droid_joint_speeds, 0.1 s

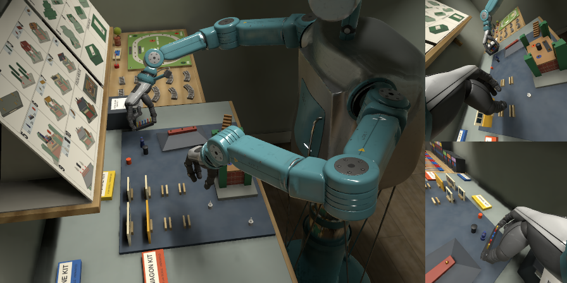R joints 80 42 -84 58 117 -48 -19, 618 -246 82, -17 36 -92, 90 44 0, 41, tips 15 7 125, 15 83 125, 6 44 66. L joints 105 58 -105 114 95 -41 -7, 467 164 162, 3 -5 -100, -50 86 -6, 25, tips 15 -27 124, 22 -67 125, 5 -67 126. Torso joints 327. Base. Camera 562 1007 915, -12 -80 -60, -99 15 -1

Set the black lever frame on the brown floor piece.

[0.16, 0.23, 0.04, 0.80, -0.09, -0.28, 0.15, 0.73, 0.000, 0.000, 0.000, 0.000, 0.000, 0.000, 0.000, 0.000, 0.000, 0.00, 0.00, 0.00, 0.00, 0.00, 0.00, 0.00, 0.74, 0.000, 0.000, 0.000, 0.000, 0.000, 0.000, 0.000, 0.000, 0.000, 0.000, 0.000, 0.000, 0.00]
